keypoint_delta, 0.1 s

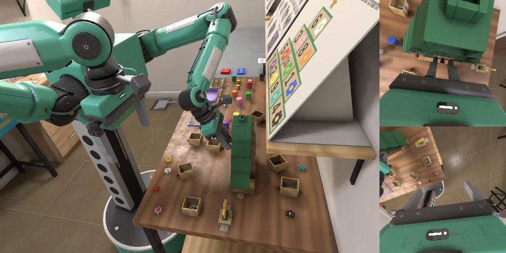R -175 297 387, 0 100 0, -42 0 -91, 110. L 57 552 624, 50 86 -12, -24 0 -97, 26. Base. Camera 697, -9 59 80, 99 14 0

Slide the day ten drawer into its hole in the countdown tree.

R500500500500500501500500501 L504500499500500500500500500 B500500500
